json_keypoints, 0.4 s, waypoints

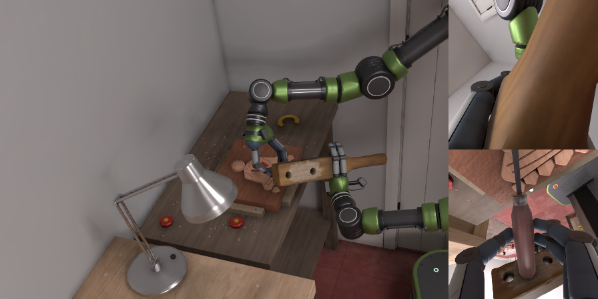R 691 27 134, -38 39 -84, -72 -69 0, 22, tips 0 -19 145, 12 20 145, -12 19 146. L 516 -13 178, 7 -70 71, 31 -66 -68, 0, tips 0 1 142, 12 -1 144, -12 -8 142. Base. Camera 517 1301 1275, 19 -76 -63, -98 -11 -16
{"right": {"points": [735.7, -20.4, 234.5, 705.6, 41.2, 133.9, 675.4, 12.4, 133.9], "thumb": [0.0, -19.3, 144.6], "index": [11.5, 19.6, 145.3], "middle": [-11.5, 19.5, 145.5]}, "left": {"points": [507.1, 70.1, 92.4, 518.6, -20.1, 171.3, 512.4, -6.8, 184.9], "thumb": [0.0, 0.8, 141.8], "index": [11.5, -1.5, 143.5], "middle": [-11.5, -8.0, 141.9]}, "base": [0.0, 0.0, 0.000]}

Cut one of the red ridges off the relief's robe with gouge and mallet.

{"right": {"points": [737.2, -22.4, 233.4, 701.9, 34.0, 132.7, 682.5, 15.5, 132.7], "thumb": [0.0, 4.7, 133.9], "index": [11.5, 0.4, 138.1], "middle": [-11.5, 0.7, 137.5]}, "left": {"points": [495.6, 81.7, 105.9, 510.3, -9.2, 183.5, 501.0, 2.7, 196.6], "thumb": [0.0, -17.4, 129.5], "index": [11.5, 13.7, 136.3], "middle": [-11.5, -1.4, 139.1]}, "base": [0.1, -0.1, -0.001]}
